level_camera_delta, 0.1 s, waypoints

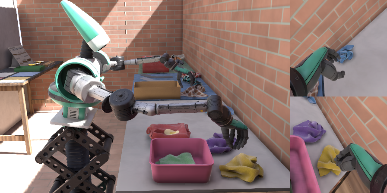R 319 475 1004, 9 99 7, 80 -11 59, 0, tips 13 45 122, 23 51 126, 3 50 126, -12 51 122, -27 53 109. L 256 421 1783, 20 98 -4, -96 20 18, 45, tips 15 -17 124, 21 -77 125, 4 -77 125, -12 -77 121, -28 -79 110. Base. Camera 600, -1 27 96, 100 2 0

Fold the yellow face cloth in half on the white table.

R501500498t500500500i499498499m500500500r500500500l500500500 L499500501500500500499t500500500i500500500r500499500l500500500 B500500500
